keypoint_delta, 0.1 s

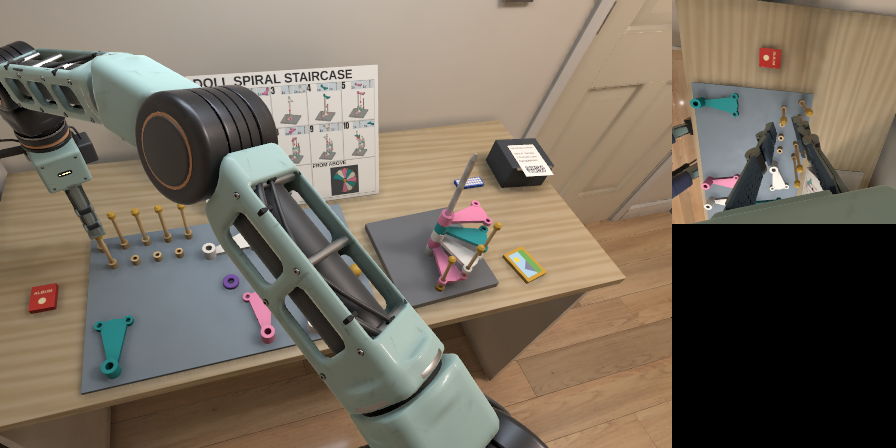R -368 617 480, 0 100 0, -60 0 80, 30. Base. Camera 770, 8 77 63, 99 -10 0

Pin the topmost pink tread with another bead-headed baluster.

R500505500 B500500500
